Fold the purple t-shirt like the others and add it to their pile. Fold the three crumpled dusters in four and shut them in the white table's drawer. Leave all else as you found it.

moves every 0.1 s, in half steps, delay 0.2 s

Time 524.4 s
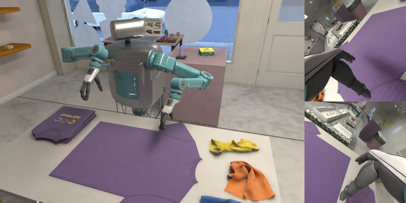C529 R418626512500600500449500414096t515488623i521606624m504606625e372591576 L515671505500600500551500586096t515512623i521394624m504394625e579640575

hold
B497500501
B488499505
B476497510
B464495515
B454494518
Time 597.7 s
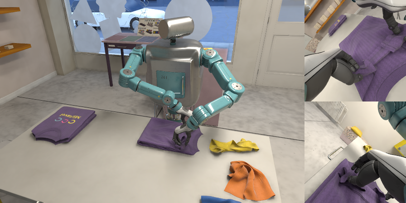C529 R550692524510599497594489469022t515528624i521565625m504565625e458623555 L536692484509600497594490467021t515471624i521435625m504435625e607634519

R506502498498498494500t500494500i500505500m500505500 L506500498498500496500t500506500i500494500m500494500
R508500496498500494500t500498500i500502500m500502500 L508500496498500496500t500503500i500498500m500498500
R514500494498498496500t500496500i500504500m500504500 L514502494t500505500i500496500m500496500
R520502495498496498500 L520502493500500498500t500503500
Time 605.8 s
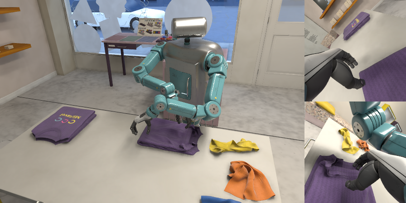C529 R539681514505600495564493424049t515515624i521579625m504579625e476631590 L480682500499600499599501488050t515485624i521421625m504420625e572654502

hold
hold
R488498510500514500500t501499500i500501500m500501500 Lt500501500i500499500
R475498517502528500500t501498500 L498502500t500502500i500498500m500499500
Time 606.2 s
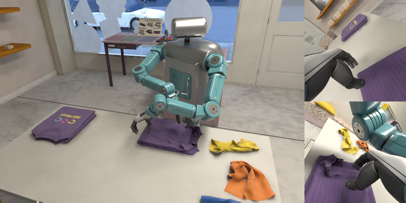C529 R539681514505600495564493424049t515515624i521579625m504579625e476631590 L480682501500600500599500487050t515485624i521421625m504420625e572654502

R471496521502534500500i500501500 L498504500
R471496523504534500500t500498500i500502500m500502500 L498504500500500498500i500498500m500498500
R471498523504532502500
R471498521504532502500t500498500i500502500m500502500 L498502500t501502500i500498500m500498500
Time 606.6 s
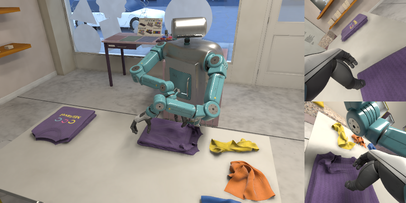C529 R534680517504600495548494413052t515514624i521580625m504580625e472632593 L480682501500600500599500487052t515487624i521420625m504420625e571654502

R471496521502532500500 L498504500
R471496521502534500500t500498500i500501500m500501500 L498504500498500498500
R471498523504534502500 Lt500501500
R471498523504532502500t500498500i500501500m500502500e490498510 L500502500t500501500i500499500m500499500
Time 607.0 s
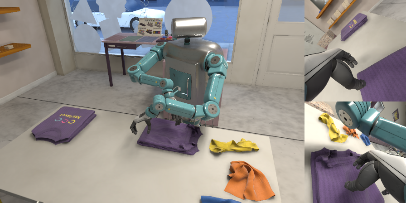C529 R527679523502600496522496403056t515512624i521582625m504582625e467634598 L479683501502600500599498487056t515489624i521418625m504418625e571654502

R471498521504532500500m500501500 L500504500
R471498521504534500500i500502500m500502500 L498504500500500498500t500502500i500498500m500498500
R471498521504534502500
R471498521502532502500 L498502500
